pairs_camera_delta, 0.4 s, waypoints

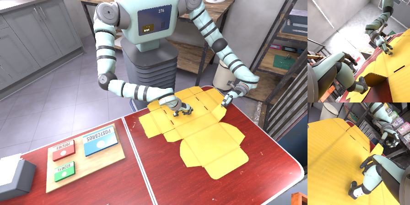R 156 68 779, 5 67 74, 98 -16 8, 29, tips 13 10 90, 13 67 91, 5 37 63. L 342 25 718, -47 84 27, 59 7 81, 24, tips 12 -16 89, 13 -68 91, 5 -37 63. Base. Camera 636, -5 -66 -75

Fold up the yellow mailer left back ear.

R: position x=-1 y=+8 z=+9 rotation rx=+0.3 ry=-0.2 rz=-0.1 grip=+4 thumb thumb_x=+1 thumb_y=-1 thumb_z=+1 index index_x=-1 index_y=+6 index_z=+2 middle middle_x=+0 middle_y=+0 middle_z=+0 | L: position x=-63 y=+28 z=-16 rotation rx=-7.7 ry=-12.5 rz=-3.0 grip=+4 thumb thumb_x=+3 thumb_y=+5 thumb_z=+1 index index_x=+0 index_y=+0 index_z=+0 middle middle_x=+0 middle_y=+0 middle_z=+0 | base forward=+0 left=+0 turn_left=+0.0
